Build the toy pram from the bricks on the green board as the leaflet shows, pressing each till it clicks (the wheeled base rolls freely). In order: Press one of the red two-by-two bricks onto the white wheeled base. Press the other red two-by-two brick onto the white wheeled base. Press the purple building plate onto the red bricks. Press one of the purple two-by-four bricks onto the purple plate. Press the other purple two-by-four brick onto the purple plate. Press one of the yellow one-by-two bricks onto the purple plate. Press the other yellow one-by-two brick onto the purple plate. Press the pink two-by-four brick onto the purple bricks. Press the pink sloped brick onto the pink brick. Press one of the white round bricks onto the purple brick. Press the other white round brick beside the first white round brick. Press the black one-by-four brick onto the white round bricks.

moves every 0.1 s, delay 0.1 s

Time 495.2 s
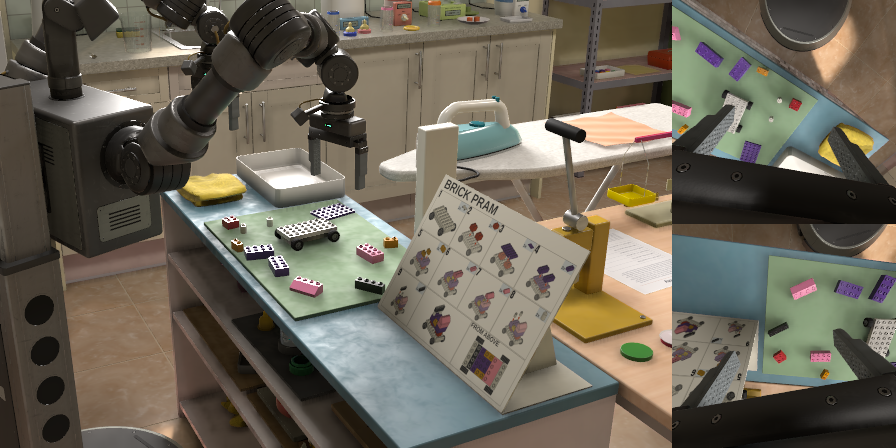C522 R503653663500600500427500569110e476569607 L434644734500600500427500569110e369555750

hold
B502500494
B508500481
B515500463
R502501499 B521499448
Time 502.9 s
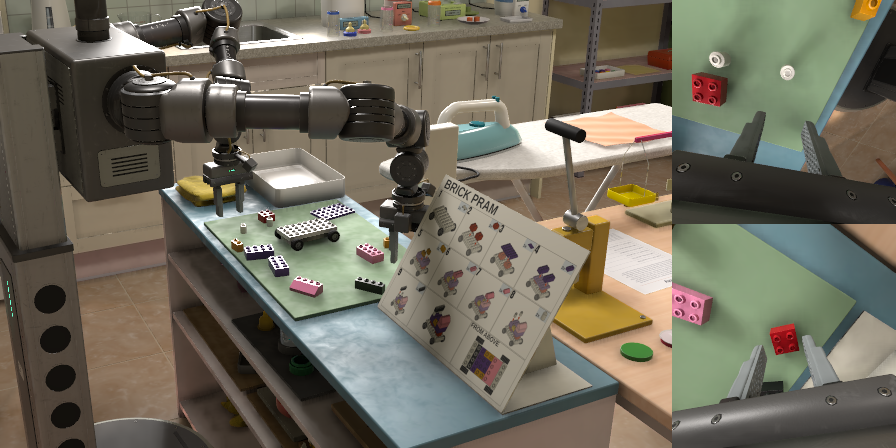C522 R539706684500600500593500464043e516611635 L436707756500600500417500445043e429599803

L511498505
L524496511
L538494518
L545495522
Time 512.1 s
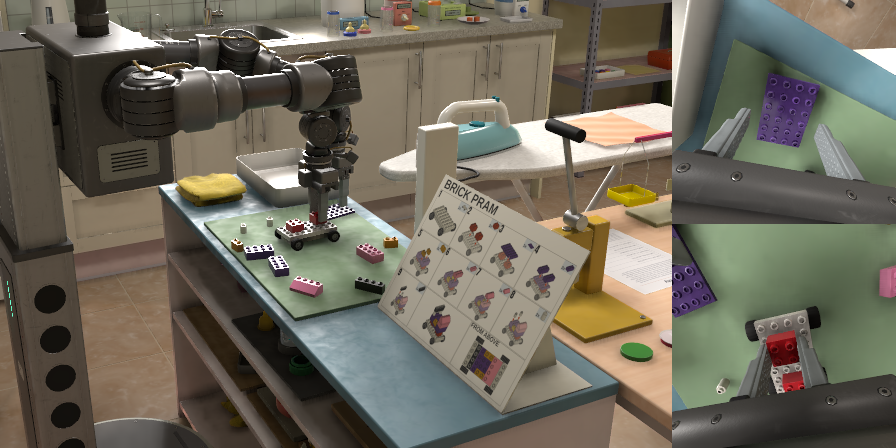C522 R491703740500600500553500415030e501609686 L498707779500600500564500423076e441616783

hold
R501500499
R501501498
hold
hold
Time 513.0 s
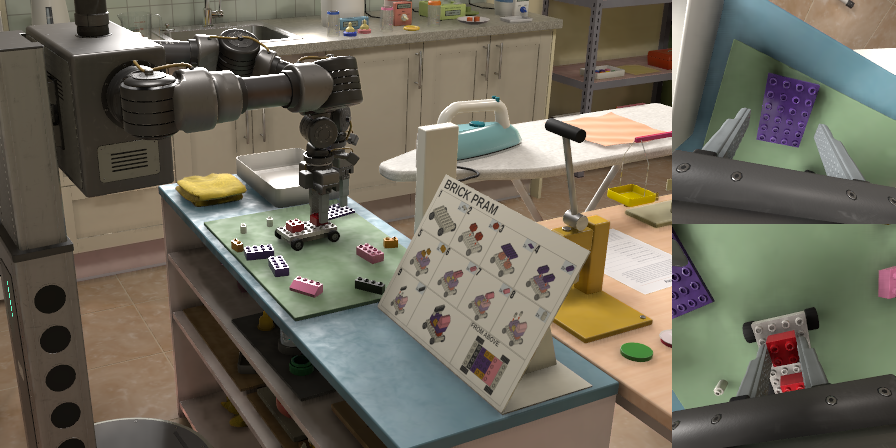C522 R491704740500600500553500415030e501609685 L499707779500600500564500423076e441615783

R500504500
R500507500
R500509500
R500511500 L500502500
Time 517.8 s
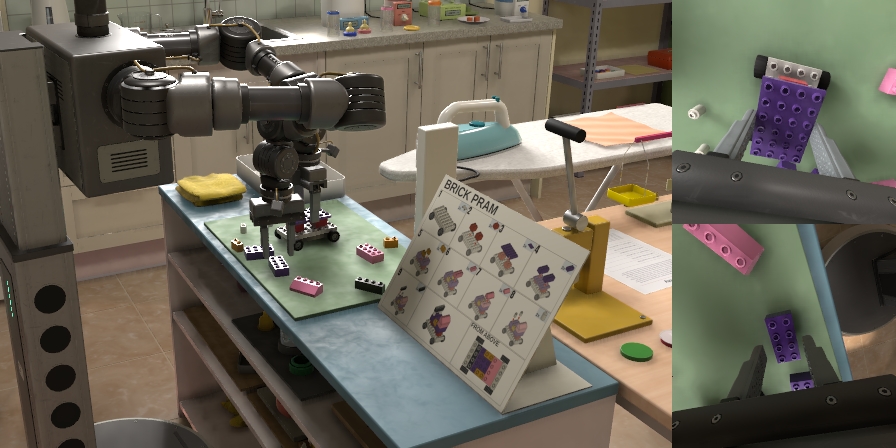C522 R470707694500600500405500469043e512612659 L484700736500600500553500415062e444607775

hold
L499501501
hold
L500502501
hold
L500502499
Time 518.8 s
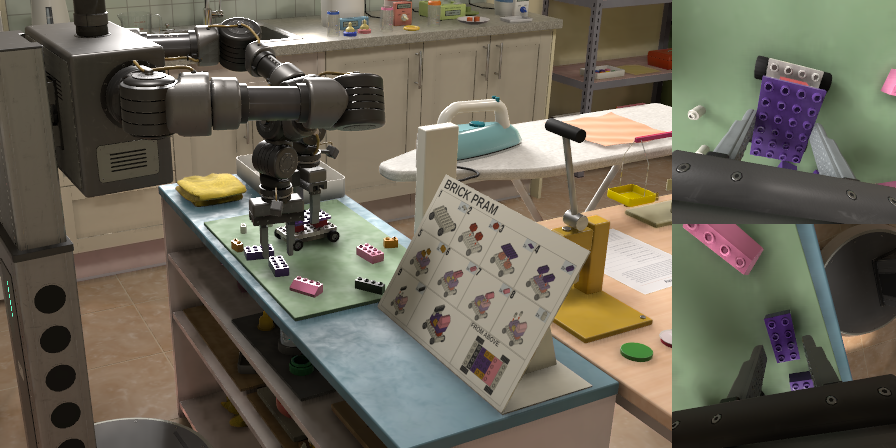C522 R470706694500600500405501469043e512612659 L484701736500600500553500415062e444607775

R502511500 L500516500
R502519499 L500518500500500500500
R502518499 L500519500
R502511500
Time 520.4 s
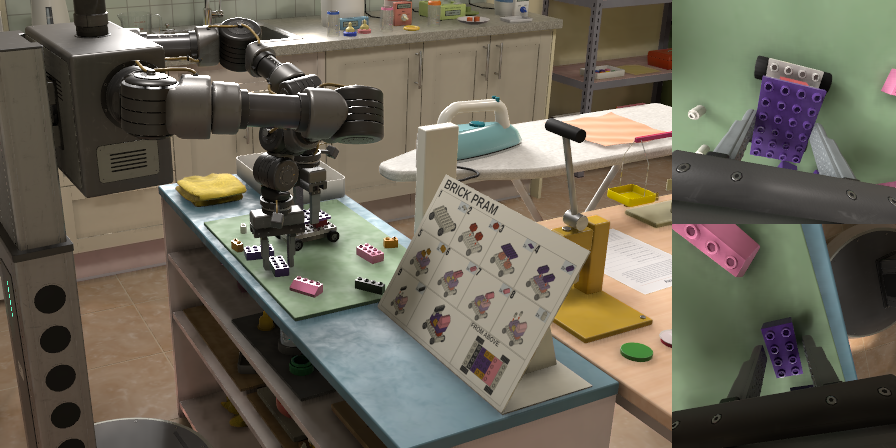C522 R470713693500600500405500469043e512618658 L484701736500600500553500415062e444608775

hold
L500501500
L500497500
L501496500
L500497500
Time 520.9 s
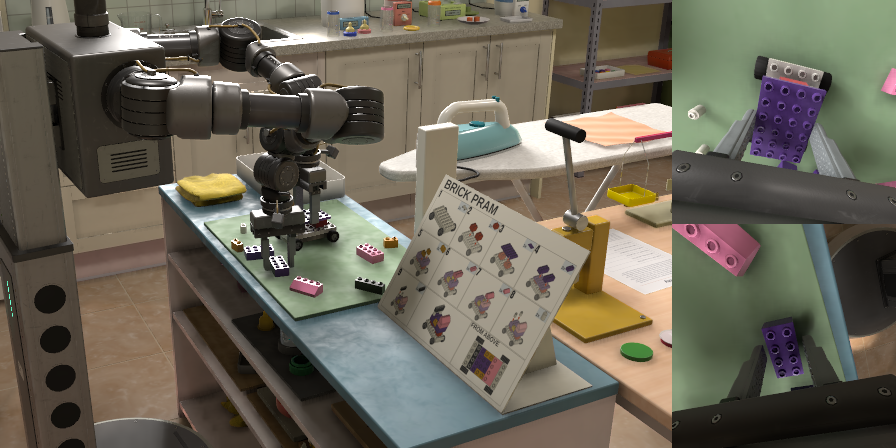C522 R471713693500600500405500469043e512618658 L484701736500600500553500415062e444607775

hold
hold
hold
hold
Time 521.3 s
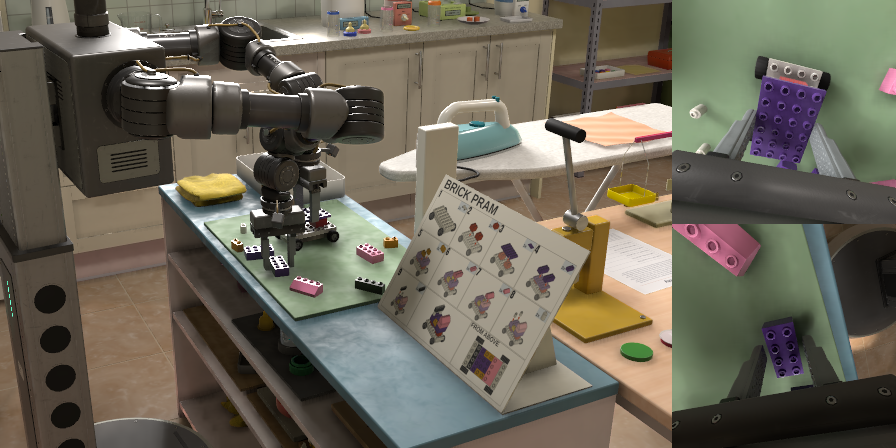C522 R470713693500600500405500469043e512618658 L484700736500600500553500415062e444607775

R500500500 L499501499
hold
L499502499
hold
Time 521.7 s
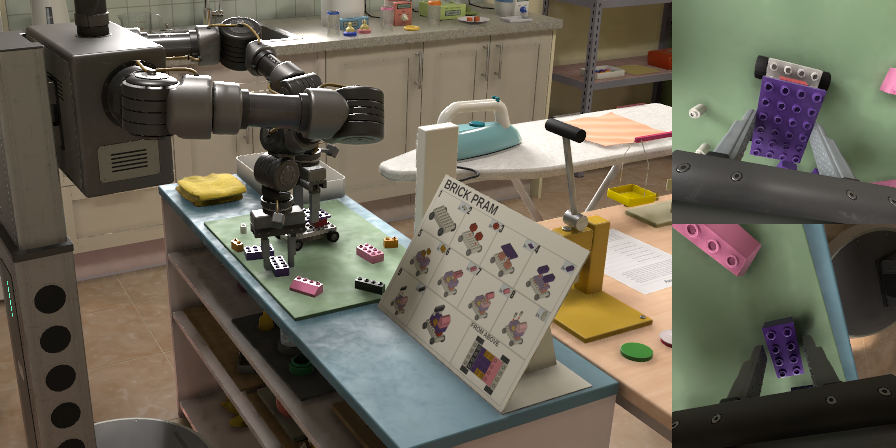C522 R471713693500600500405500469043e512618658 L484700736500600500553500415062e444607775

hold
L500501501
L500502501
L500505500
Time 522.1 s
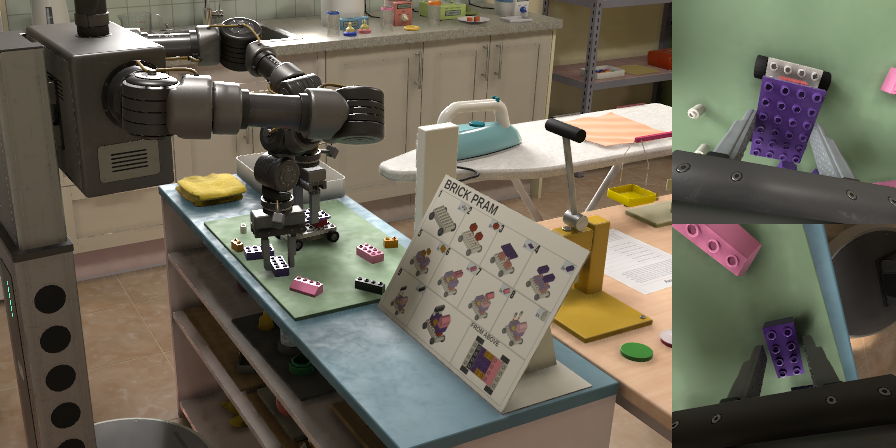C522 R471713693500600500405500469043e512618658 L484701736500600500553500415062e444607775

L499508500
L499510500
L499513500
L500515500
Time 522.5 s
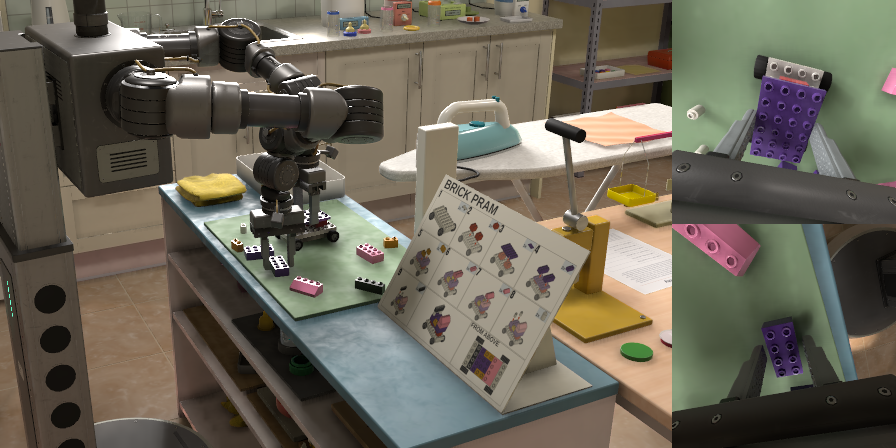C522 R470713693500600500405501469043e512618658 L484701736500600500553500415062e444608775

L500516500
L500515500
hold
L499509500
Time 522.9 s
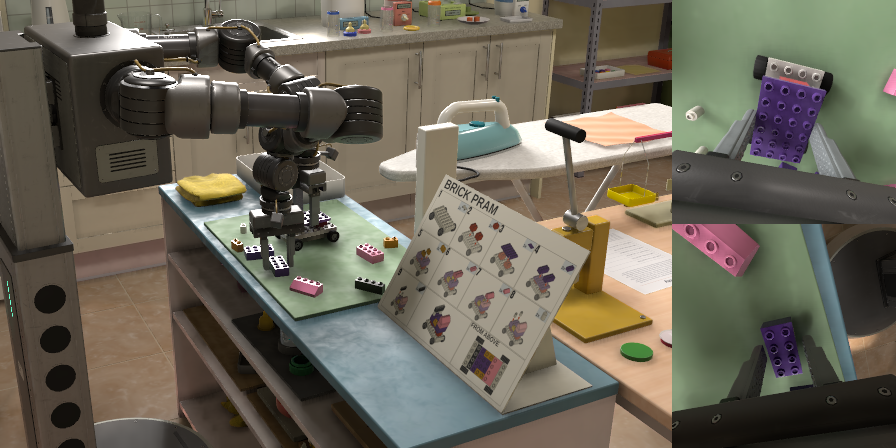C522 R470713693501600500405501469043e512618658 L484702736501600501553500415062e445609774

L500504500
L500502501
L499502500
hold
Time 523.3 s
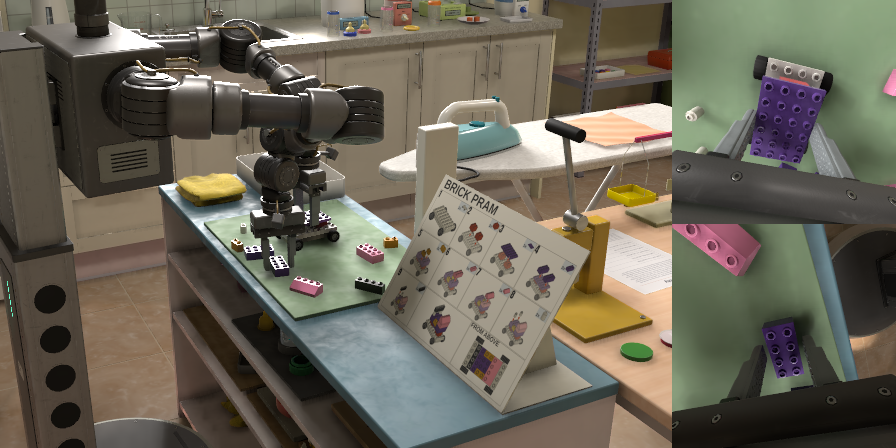C522 R471713693500600500405500469043e512618658 L484702736501600501553500415062e444608775

hold
hold
R501500500500500500475 L500501500499500501513
R500500500 L500500500
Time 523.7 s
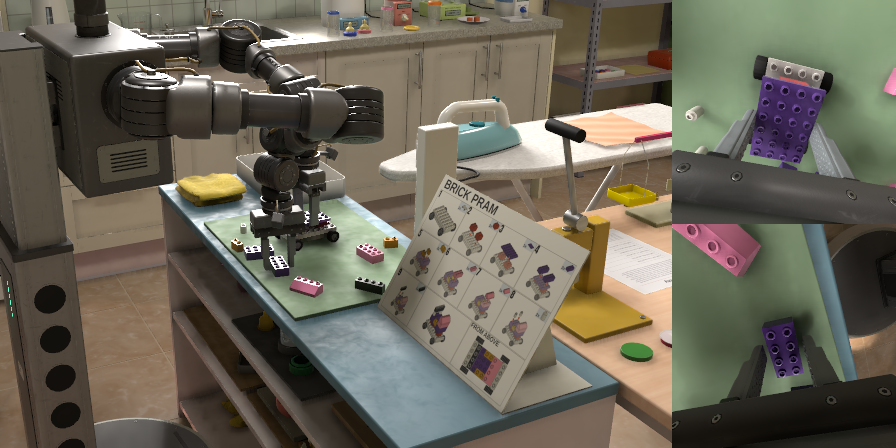C522 R470713693500600500405500469043e512618658 L484702736501600501553500415062e444608775

hold
hold
hold
hold
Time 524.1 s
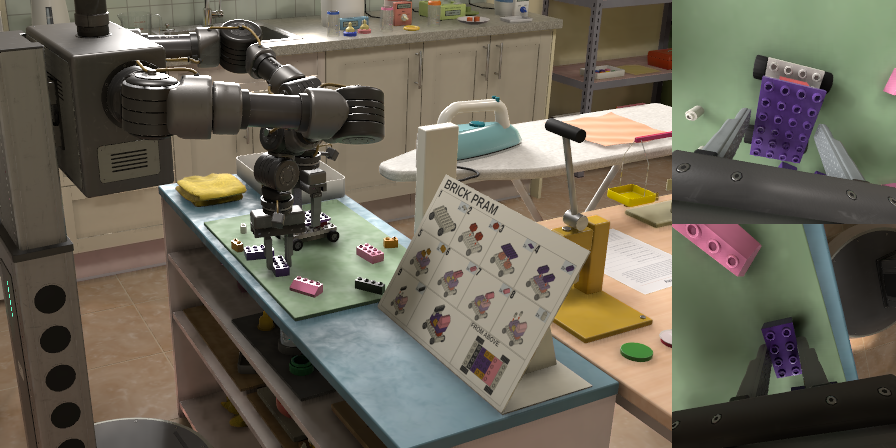C522 R471713693500600500405500469030e512618658 L484702736500600500553500415075e444608775

hold
hold
hold
R499500500
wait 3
R500488500 L496487499500498500500
R504474501 L489476497500493500500
R520460504500498500500 L472475491500476500500
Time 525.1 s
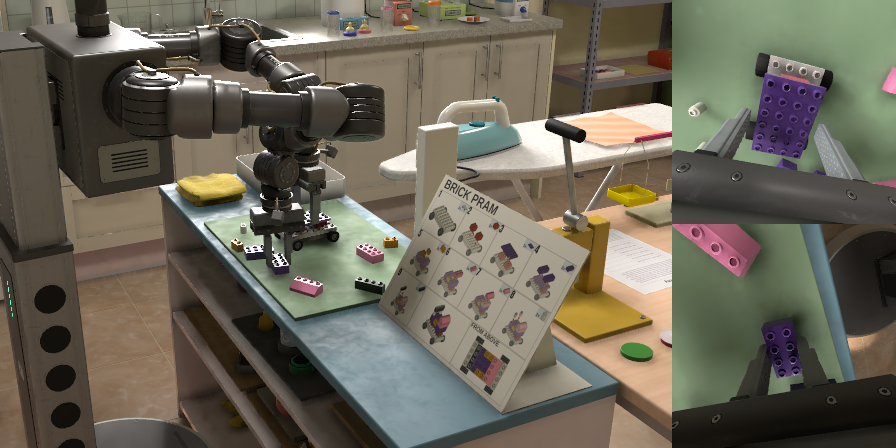C522 R471710693500600500405500469030e512617658 L483699736500600500554500416075e444607776

R538454509499495500500e503475487 L456484484500459500500e495496514
R559463519499493500500e503464477 L455496477500449500500e500492503
R570479528500491501500e501469489 L461507472500446501500e503494488
R562490542501490500500 L468517463500446502500e509500474
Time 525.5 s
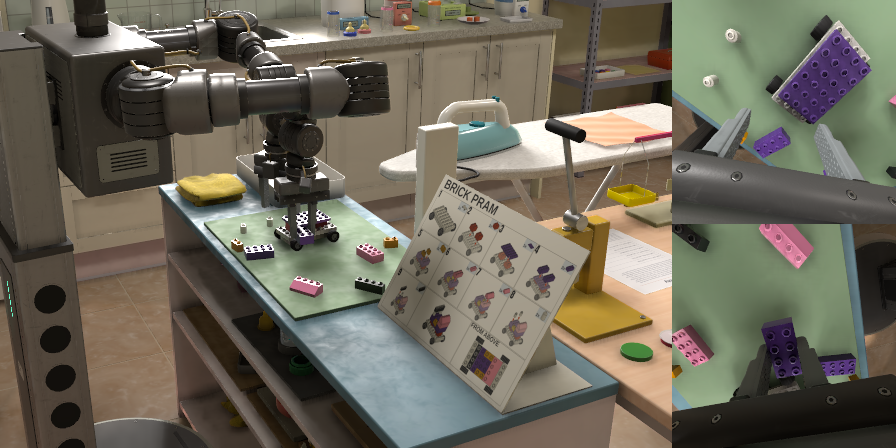C522 R487695699500600499407500462030e514604652 L468694729501600500591499458075e443604780

R539495555501491500500 L474522458500448501500e511513466
R508498570501491499500 L482526464500459501500
R483500578500492499500 L489527476499473500500
R471504569500494499500 L495519490499487500500
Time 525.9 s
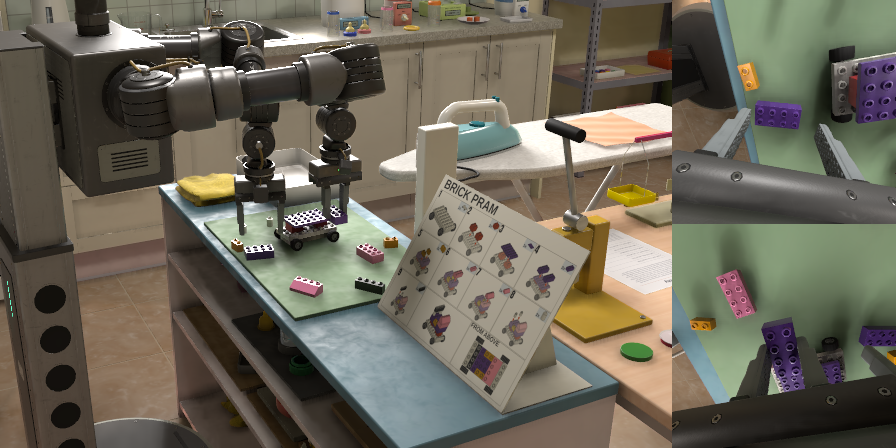C522 R500693722499600500413500451030e511599664 L459703714500600500598500519075e446608768

R472507554 L498508497500495500500
R482510530
R492509511
R499506501
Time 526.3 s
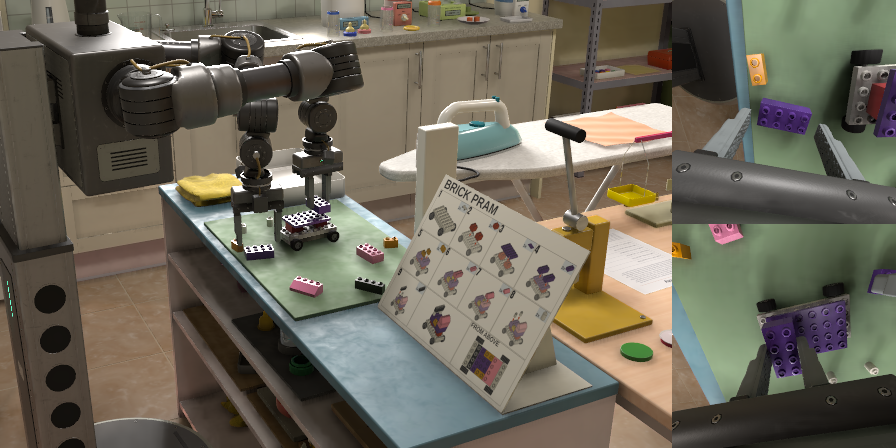C522 R490696740500600500415500448030e501602685 L458707712500600500596500527075e447613766

R500504499
hold
hold
hold
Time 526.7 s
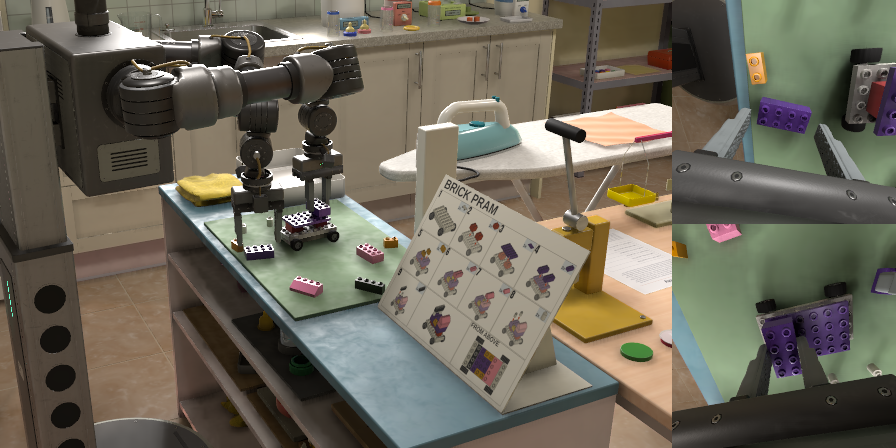C522 R491697740500600500415500448030e501604685 L458707712500600500596500527075e447613766

hold
hold
hold
R500501500
R500502500500499500500
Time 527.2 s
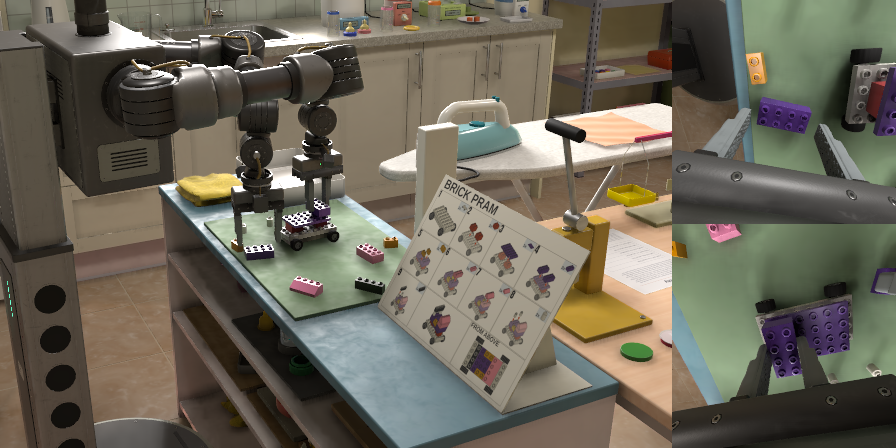C522 R491697740500600500415500448030e501604685 L458707712500600500596500527075e447613766

R501502500
R500502500
hold
R500502500
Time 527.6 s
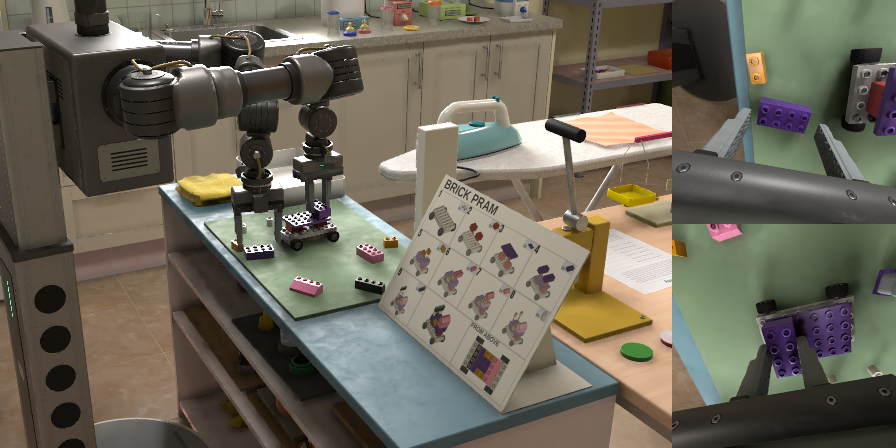C522 R491698740500600500415500447030e501604685 L458707712500600500596500527075e447613766

R500504500
R500508500
R499511499
R500514499 L500502500
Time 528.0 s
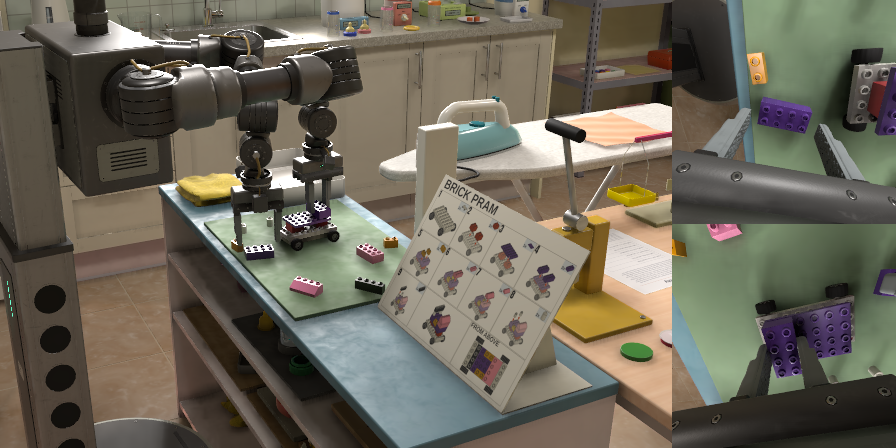C522 R491698740500600500415501447030e501605685 L458706712500600500596500527075e447613766

R500516500 L501511500
R500517500 L502519500
R500516500 L502518501
L502511501
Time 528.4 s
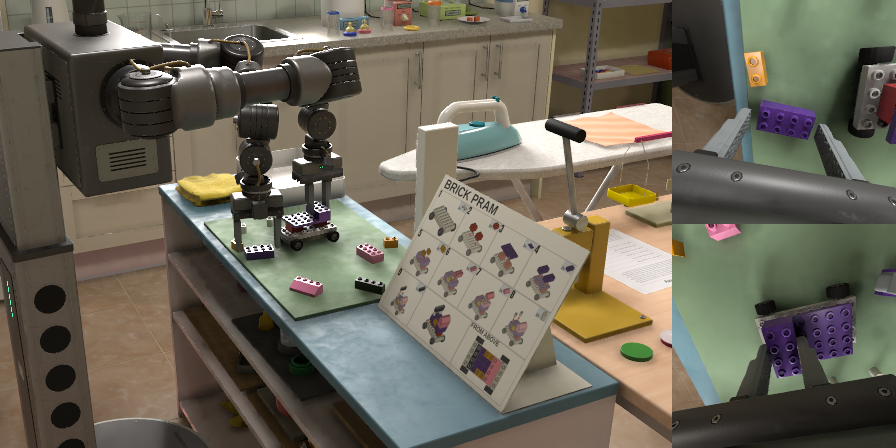C522 R491699740501600500415501447030e501605685 L458711711500600500596500527075e446616765

R500510500 L502505501
R500504500e500499500
R501503500e500498500
Re499498501 L501499501500501500500
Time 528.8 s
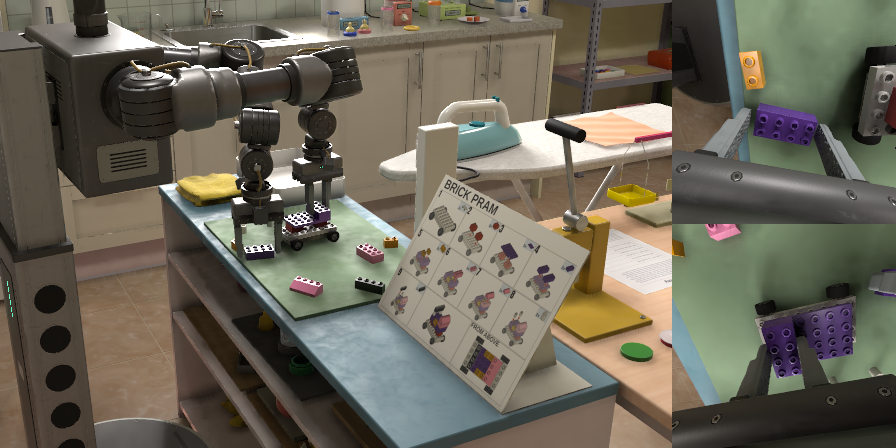C522 R491699740500600500415501447030e501605685 L458713712500600500596500527075e446618765

R499503499
hold
hold
hold
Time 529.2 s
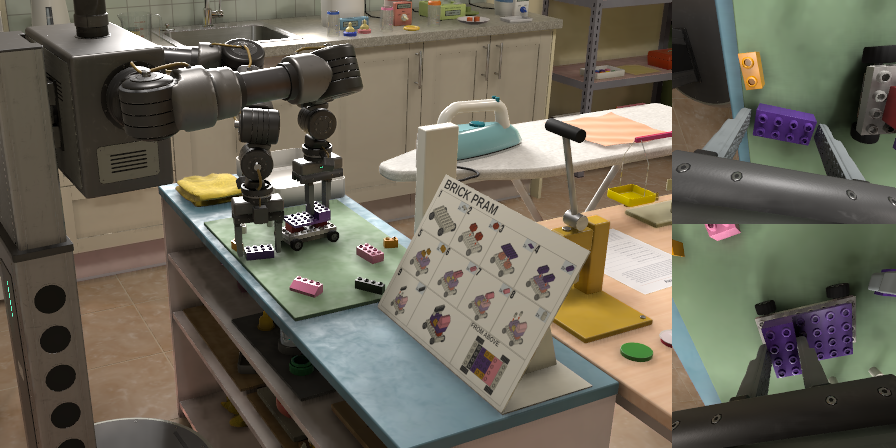C522 R491699740500600500415501447030e501604686 L458713712500600500597500526075e446618765

hold
hold
R500502500500500500513 L500500500500500500475
R500500500
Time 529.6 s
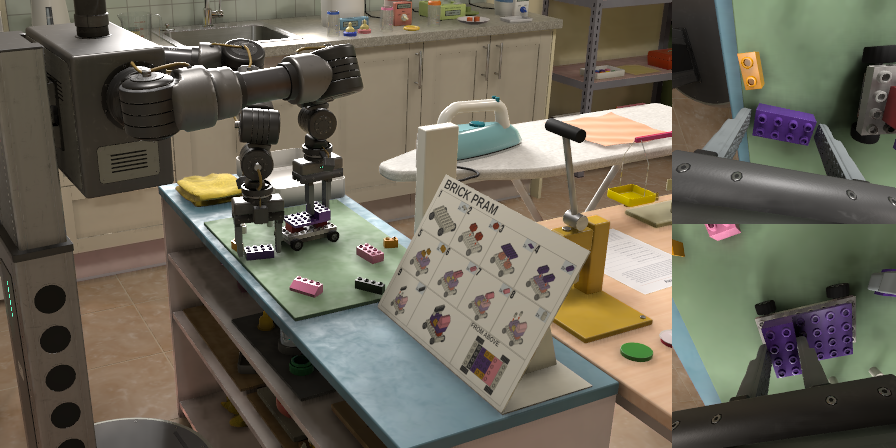C522 R491699740500600500415501447030e501604686 L458713712500600500597500526075e446618765

hold
hold
hold
hold
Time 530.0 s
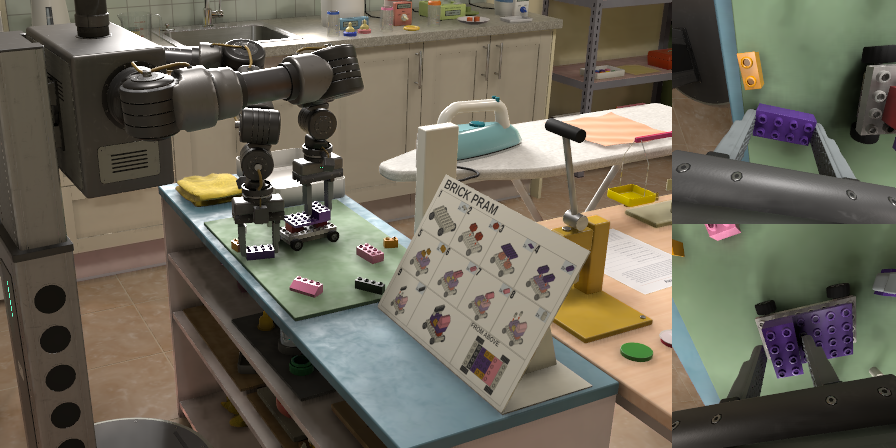C522 R491699740500600500415501447043e501604686 L458713712500600500597500526062e446618765

hold
R501486499499498500500 L501488502500502500500
R505473498499495500500 L504475504500507500500
R519468493497483498500 L510465510500524500500e500465508
R534475487495471496500 L516463516500541500500e498459510
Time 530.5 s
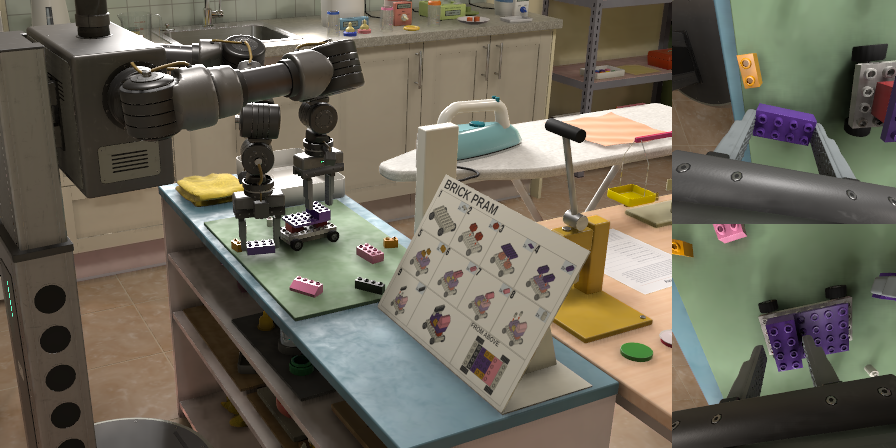C522 R492694740500600500417500444043e501600685 L459709713500600500598500522062e447614766

R543493485494463494500 L522468522500551500500e496459513
R546510485495461493500 L524475525500554500500e495466512
R546520486496460492500 L527482528500554500500e495471510
R545523486497460492500 L528488528500551500500
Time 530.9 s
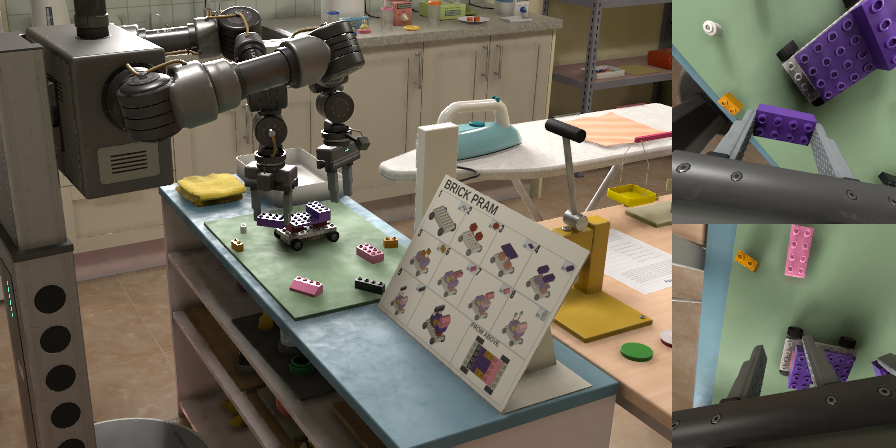C522 R507690734509599495450500413043e501593683 L467695721500600500591500459062e445599770

R546525485498460491500 L525498525500539500500
R547527486499462491500e514519477 L519507519500526499500
R539527489500471493500e515529475 L511512510500513499500
R527526492501482496500e512530479 L504510503
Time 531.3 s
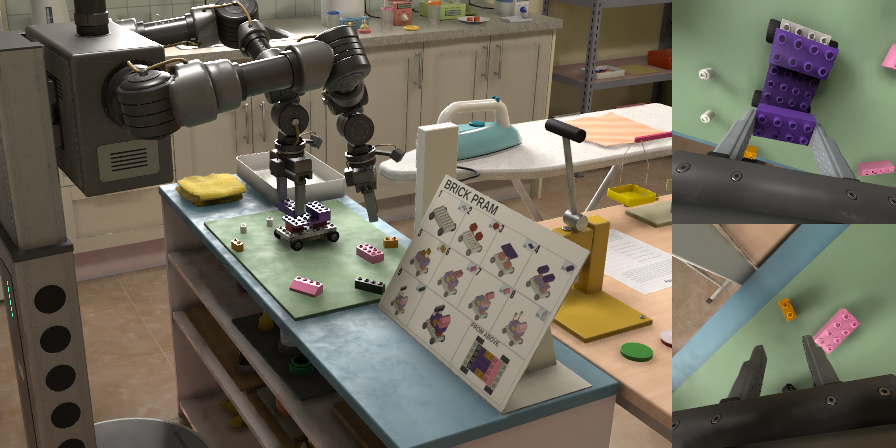C522 R526699729522598501503500400043e505597678 L476694731500600500556500417062e444593773

R514517496501491498500e506519489 L500506500
Re503508494 L499503500500500500500
hold
hold
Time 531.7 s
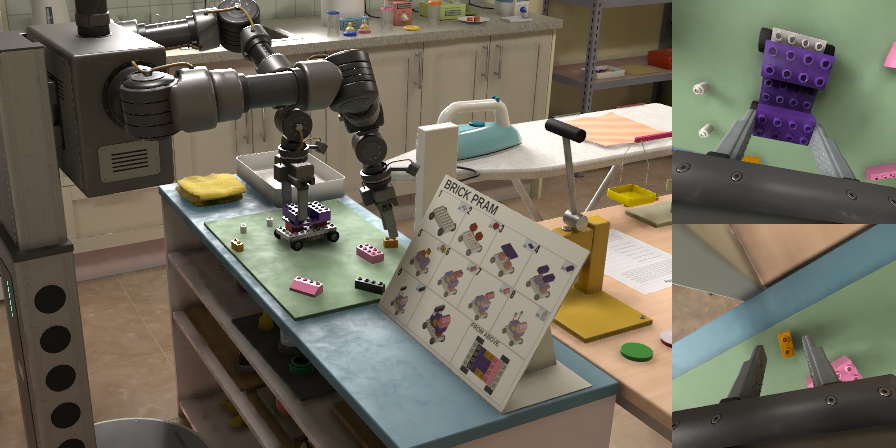C522 R533706727525597505520500402043e508605673 L477697731500600500552500415062e444595773

hold
hold
hold
hold
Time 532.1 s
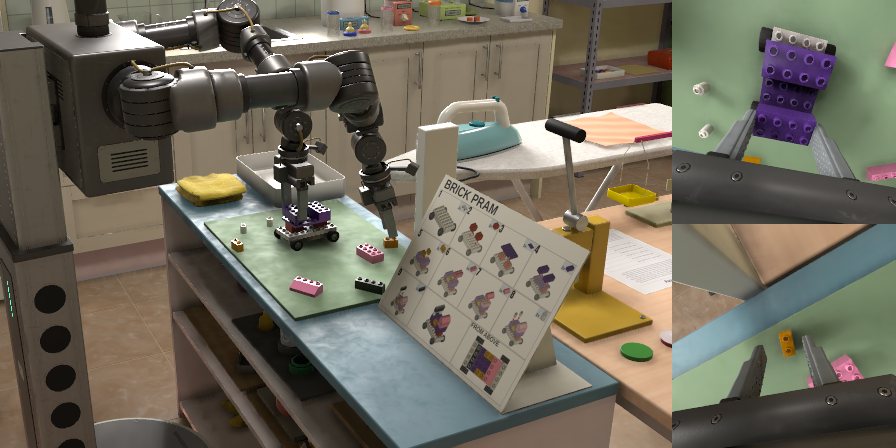C522 R533706727525597505520500402043e508606673 L477697731500600500552500415062e444596773

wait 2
R500500500500500500484
L499501501
hold
L500501501500499500500
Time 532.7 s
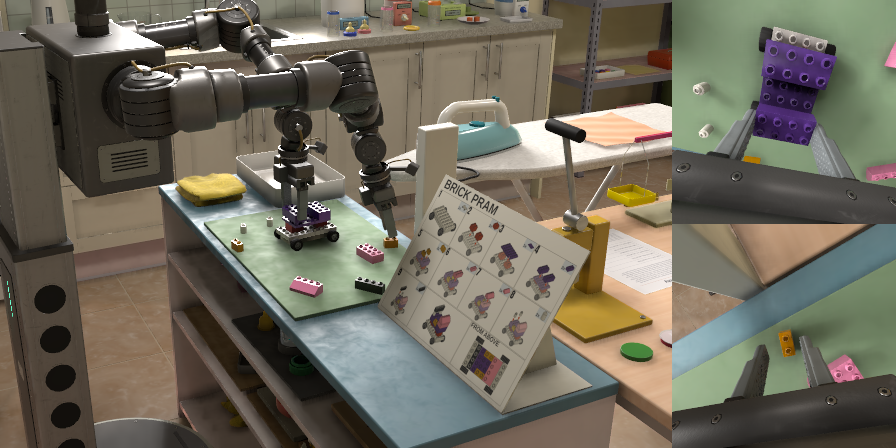C522 R533706727525597505520500402030e508606673 L477697732500600500552500415062e444596773

hold
hold
L499501500
L499502500
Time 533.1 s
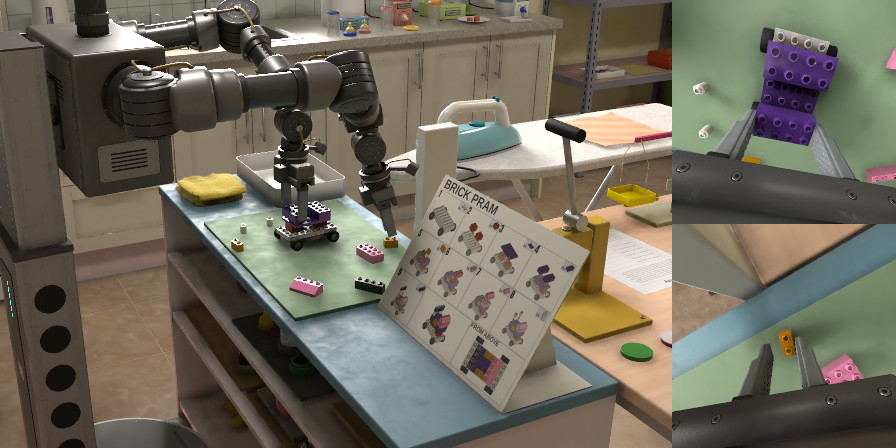C522 R533706727525597505520500402027e508606673 L477697732500600500553500415062e444596773

L500505500
L500508500
L499511500
R501503500 L499513500
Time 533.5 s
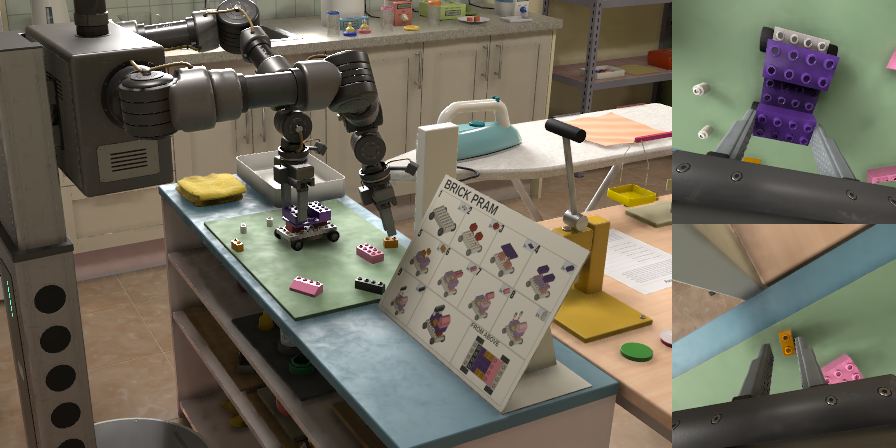C522 R533706727525597505520500402027e508605673 L477698732500600500553500415062e444596773

R502511499 L500515500
R502519498 L500517500
R502518499e501519497 L500515500
R501512500
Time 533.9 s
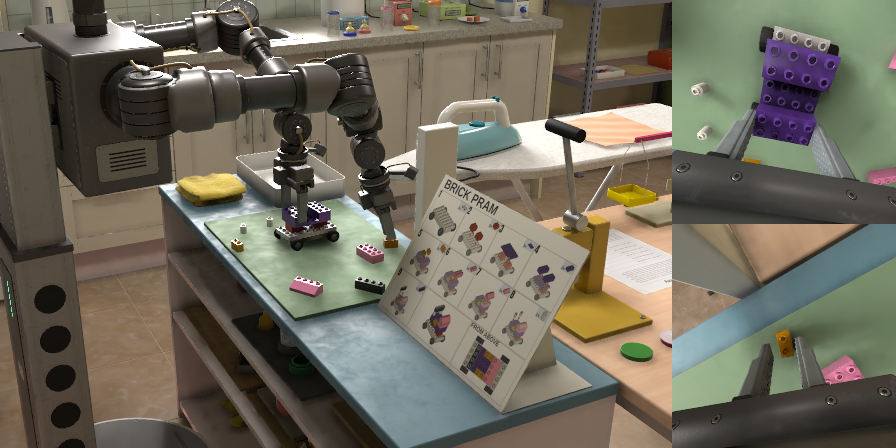C522 R533710726525597505520500402027e508608673 L477699732500600500553500415062e445597772

L500510500
L500504500
L500503500
hold
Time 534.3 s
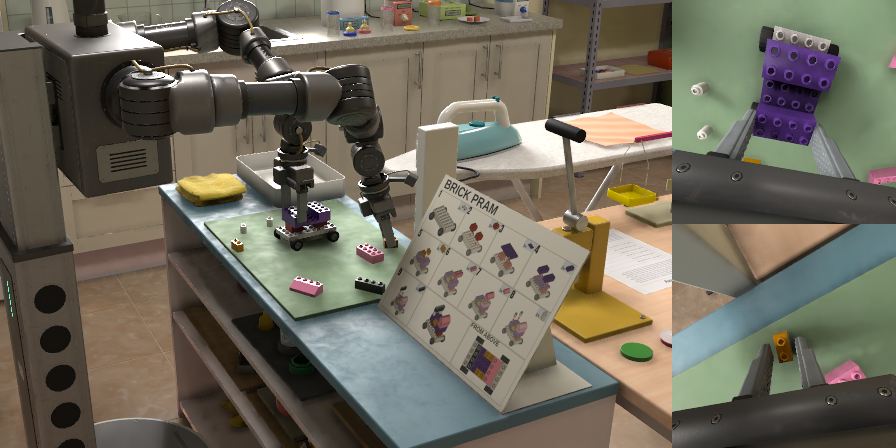C522 R533713726525597505520500402027e508612672 L477699732500600500553500415062e444597773

hold
hold
hold
R501501500
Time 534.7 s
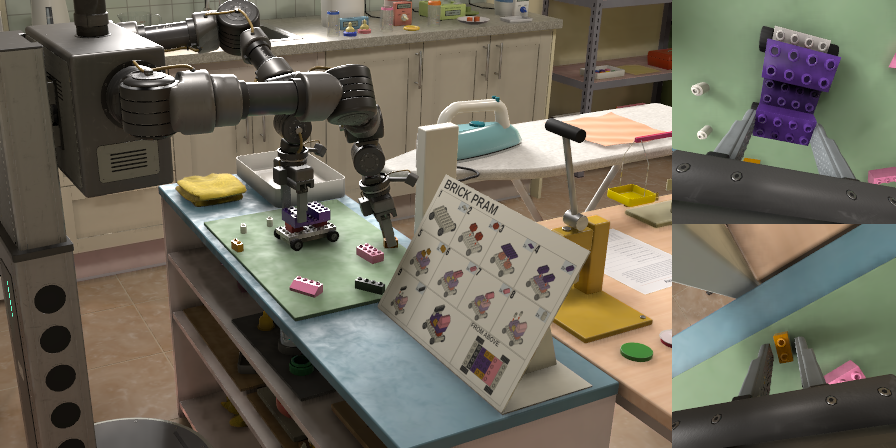C522 R533713726525597505520500402027e508612672 L477699732500600500553500415062e444597773

hold
R500501500500500500473 L500502500500500500513
R500500500 L500501500
L500500500
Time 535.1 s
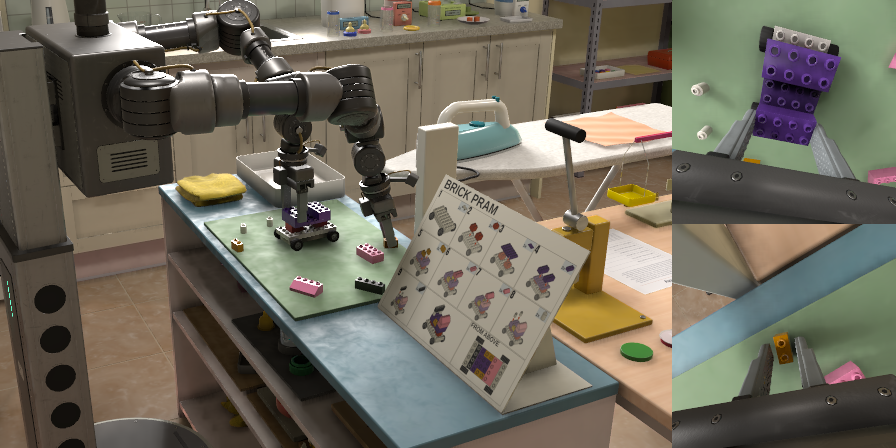C522 R533713726525597505520500402026e508612672 L477699732500600500553500415062e444597773

hold
hold
hold
hold
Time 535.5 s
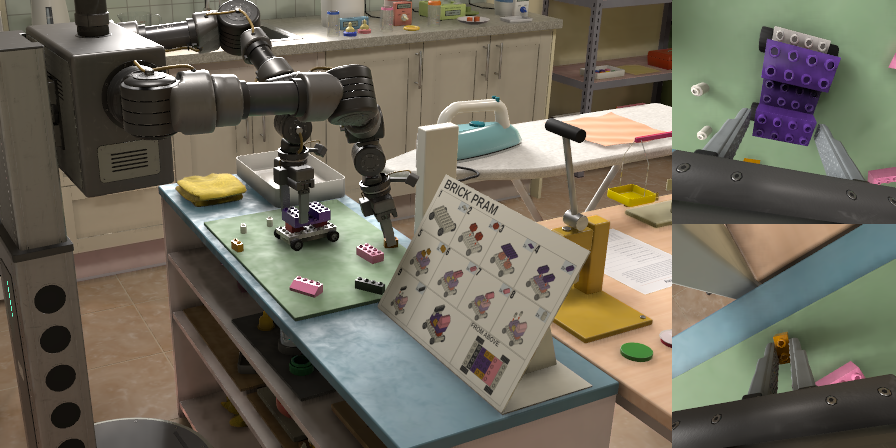C522 R533713726525597505520500402014e508612672 L477699732500600500553500415075e444597773

hold
L500488500500502500500
L497475499500506500500
L485464496500520500500
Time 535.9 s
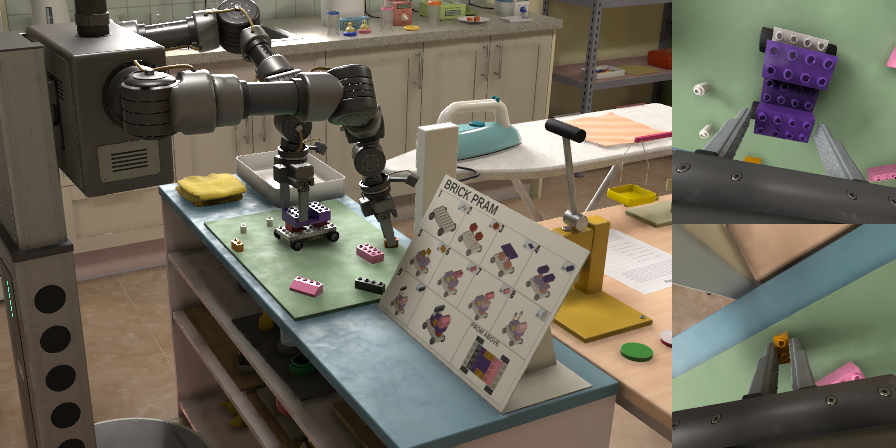C522 R533713726525597505520500402014e508612672 L477696732500600500551500414075e444596773

R498498500 L472464491500535500500e491461502
R491489501 L461478488500547500500e492467500
R482479502500498500500 L456496487500551500500e496482496
R465471504500493500500 L453508487500553501500e499491495
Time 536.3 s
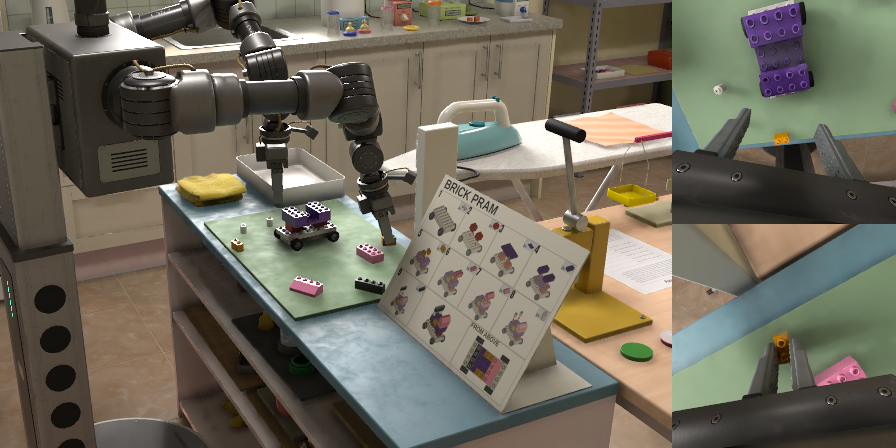C522 R531710726525597505520500402014e508611672 L465685728500600500504500400075e441583774

R451466506500489500500 L453511486500553501500
R441465507500485500500 L452512485500551500500
R438465507500483500500 L451513485500547500500
R437467507499483501500 L456512487500535500500
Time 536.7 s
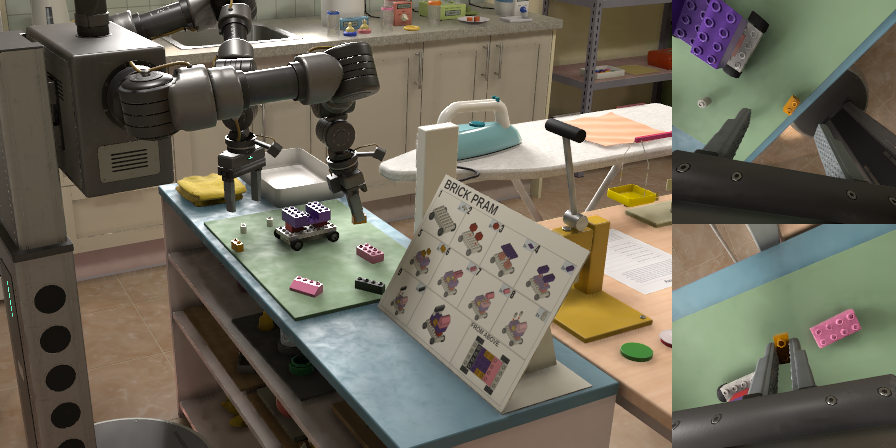C522 R511697729525596510536501407014e508601671 L447689722501600501437501423075e442580770

R439472506499485501500 L467509490500521501500
R452487505499490501500 L482505495499509501500e503509496
R465502504500494501500 L493502498e501507501
R482510502500497501500 L499500500500500500500e501503504
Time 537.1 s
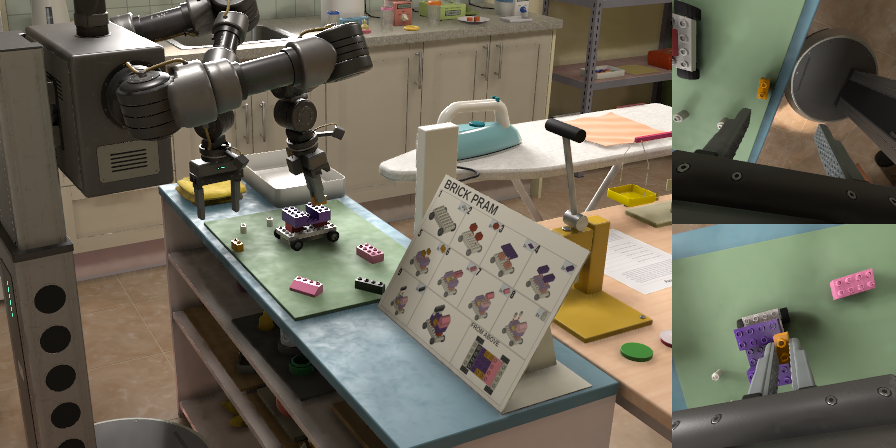C522 R490688730522597514552500414014e505592676 L435692719500600500418500443075e444584765

R493510501 Le500501499
R500506500 L501500500
R500504500
R500501500
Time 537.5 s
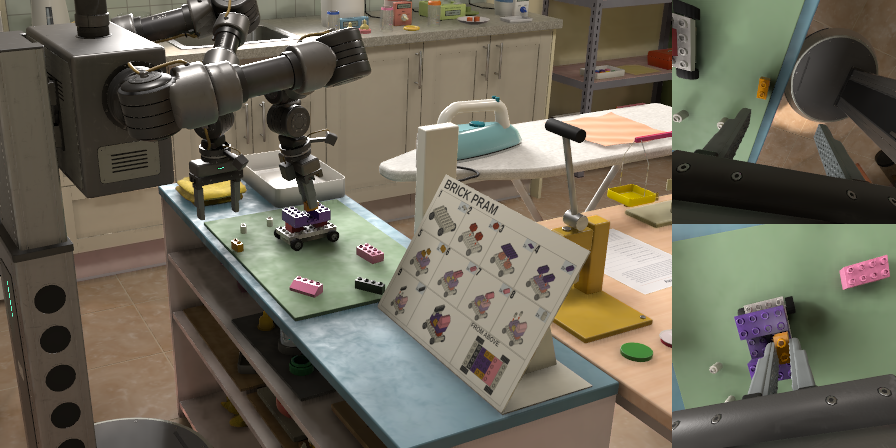C522 R487692731521597514553501415014e504595679 L435693719500600500418500443075e444585765

hold
hold
hold
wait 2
R500501500
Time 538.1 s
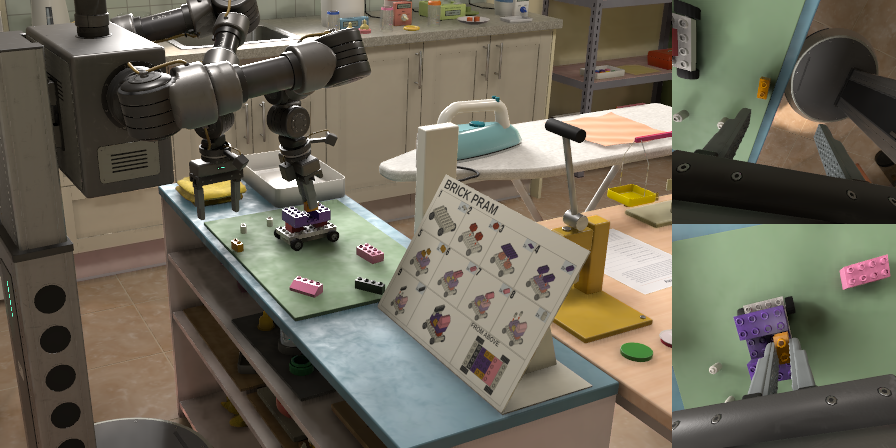C522 R487692731521597514553501415014e504595679 L435692719500600500418500443075e444584765

R500503500
R500504499
R500504499
R500503500
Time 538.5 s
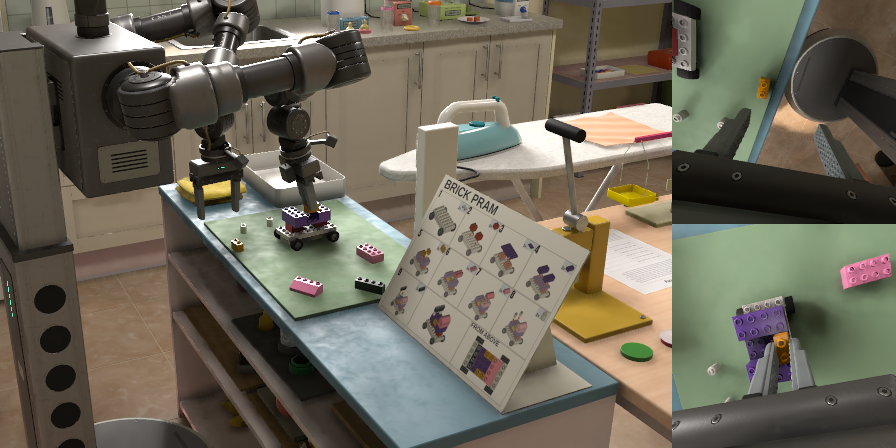C522 R487693731521597514553501415014e504596679 L435692719500600500418500443075e444584765

R500503500
R499503500
hold
R500501500
